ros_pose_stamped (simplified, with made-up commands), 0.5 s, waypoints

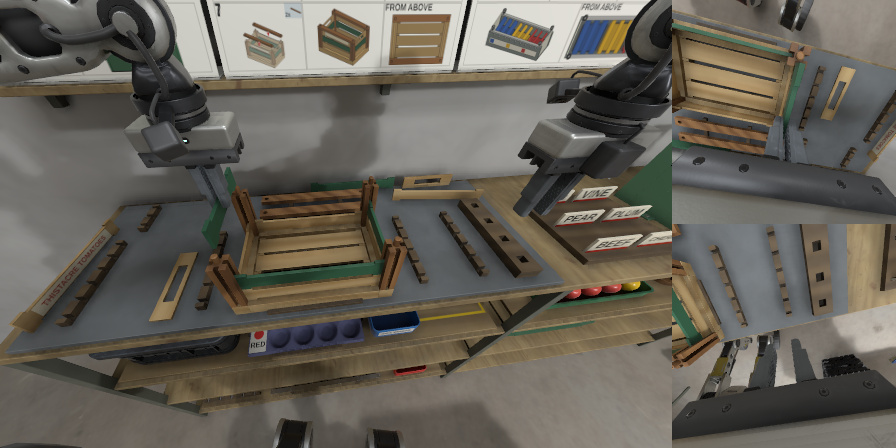R 404 -269 208, 0 0 -100, 20 -98 0, 22. L 385 211 207, 3 1 -100, -20 98 0, 5. Base. Camera 121 7 425, 71 6 -70, 8 -100 0
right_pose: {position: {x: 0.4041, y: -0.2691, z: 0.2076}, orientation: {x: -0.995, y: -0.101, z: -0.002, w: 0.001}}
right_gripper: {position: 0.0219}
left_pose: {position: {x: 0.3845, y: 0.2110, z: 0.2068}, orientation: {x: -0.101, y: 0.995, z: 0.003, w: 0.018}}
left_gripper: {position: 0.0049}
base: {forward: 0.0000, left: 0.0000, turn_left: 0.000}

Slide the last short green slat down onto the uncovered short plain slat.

right_pose: {position: {x: 0.4042, y: -0.2688, z: 0.2074}, orientation: {x: -0.995, y: -0.100, z: -0.002, w: 0.000}}
left_pose: {position: {x: 0.3833, y: 0.2120, z: 0.1848}, orientation: {x: -0.105, y: 0.994, z: 0.004, w: 0.022}}
left_gripper: {position: 0.0000}
